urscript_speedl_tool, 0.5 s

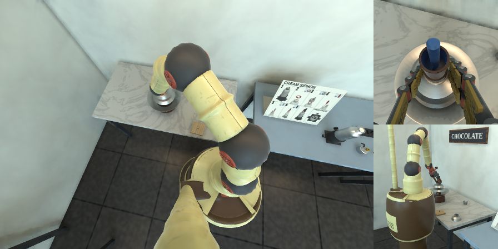R -175 818 595, -10 80 59, 99 0 16, 51. Camera 1069, 0 93 36, 100 0 0

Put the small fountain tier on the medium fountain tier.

speedl(in_tool([0.000, 0.000, 0.001, 0.00, 0.00, 0.00]), a=5)
rq_move(114)
